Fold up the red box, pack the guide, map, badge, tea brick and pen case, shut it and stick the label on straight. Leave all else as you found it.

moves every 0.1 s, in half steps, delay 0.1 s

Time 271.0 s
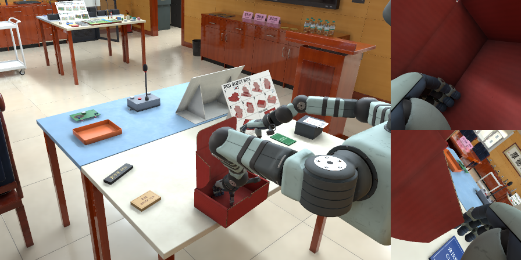C527 R561668566483598512421479558060t512503604i518575605m504575605r489576602e655614524 L537706519508599506548501412055t513493604i517426606m503427604r489424602e525607450

R539500442e553506498
R533500435e539508496
R517500431e527508497
R502500431e510508497
R485502431
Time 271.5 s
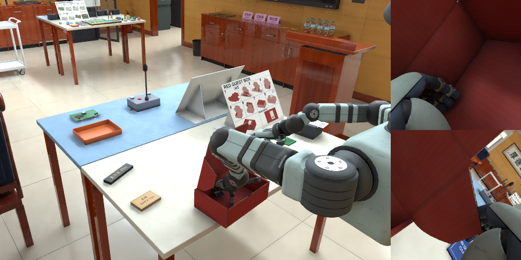C527 R568669550483598512422479558060t512503604i517576605m504575605r489576602e666615523 L537706519508600506548501412054t512493604i517426606m503426605r489424602e524608450

R470502435
R453504442
R442502454i502495500
R435502471
R425502479e423508492
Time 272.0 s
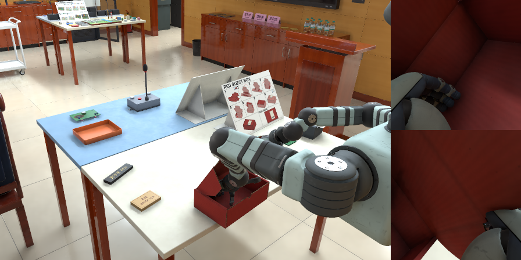C527 R561669537483598512422479559061t512503604i517577605m503576605r489576602e659617523 L537706518508600506548502412055t511493604i517426606m502427605r489424602e524607450

R421506491i500501500e424508490
R424508500e428506488
R441508515t501500500 Lt505501501
R458502515 L507516493m501498501
R480506503
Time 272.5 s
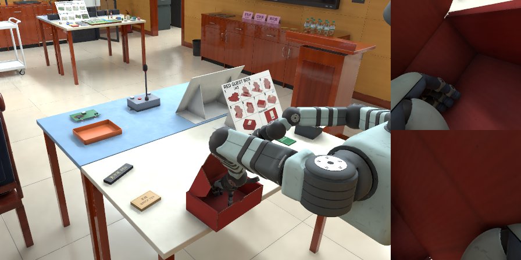C527 R546669538481598510422479558060t512503604i518576605m503576605r489576602e645618522 L535707519508600505548501412058t508497604i517426606m502426604r489424602e524607450

R500506490t500501500
R536508474
R570506466
R593500490e580498508
R599500523e590494505
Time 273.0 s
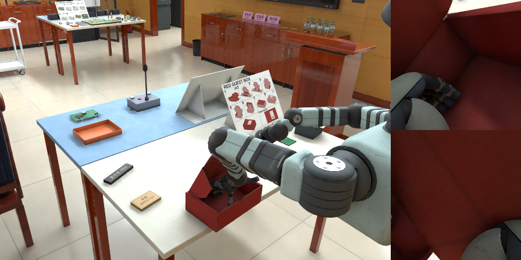C527 R551670535482598511421479558060t513503604i518576605m503576605r489576602e650617523 L535707519508599505548501412058t508497604i517426606m503426604r489424602e524607450

R583502559e580492500
R563502574i499496501e556490498
R535500554i499495501
Ri499495501
R499498502i500498500
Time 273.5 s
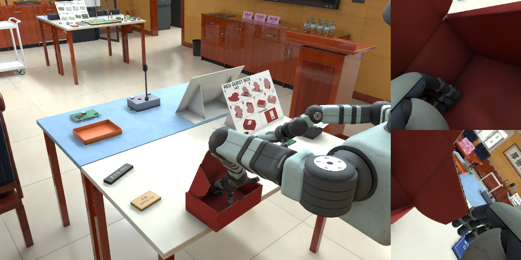C527 R570670547483598512421479558060t513503604i518576605m503576605r489576602e668615523 L536706519508600505548501412058t508496604i517426606m503426604r489424602e524607450

Ri500501500
R498500503497500500500t500503500i500500499m500498500r500499500
R493504520487502505500t500506500i500496500m500495500r500495500
R488508538478502511500r500492500
R481506548471502514500t500505500i500494500m500495500r500495500
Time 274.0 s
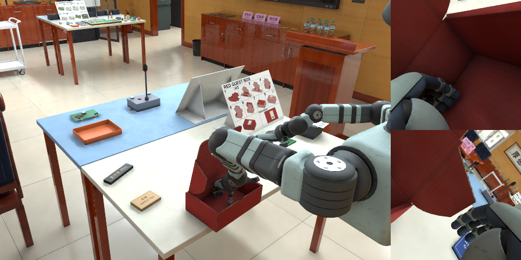C527 R570670548482598509422480559056t513505604i517574605m504574605r489574602e668615523 L536706519508600505548501412058t508496604i517426606m503425604r489424602e524607450

R476500544470502515500t500505500i500495500m500495500r500495500
R469492534470500515500i500495500m500495500r500497500
R465490522472500515500t500508500m500498500
R463494496479500512500t499500500i500499500m500499500
R468500473486500510500t500505500i500497500m500498500e479520495
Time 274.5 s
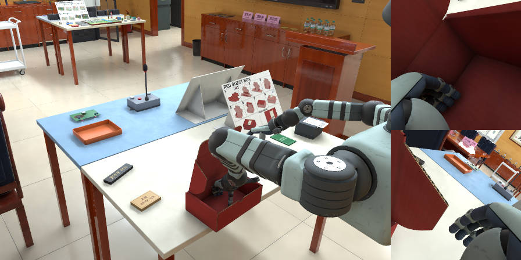C527 R563669557469594483424486564041t513513604i517566605m504567605r489567602e660616523 L536706519508600505548501412058t508496604i517426606m503426604r489424602e524607450

R486506461t500498500i501500500m500499500
R503508461496500502500m500499500
R515510464i500501500
R521512463499500502500
R519512462
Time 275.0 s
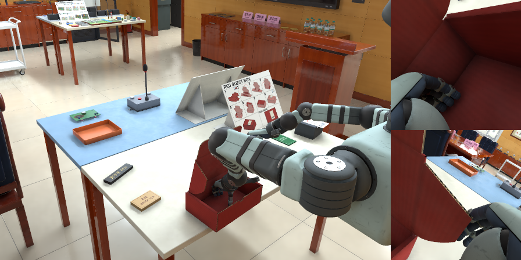C527 R560671549465591477425488565040t513513604i518566605m504566605r489567602e661619522 L536706519508600505548501412058t508496604i517426606m503426604r489424602e524607450

R515510462501500498500
R508508457502498497500
R504508459505498496500
R502506470i501496500
hold
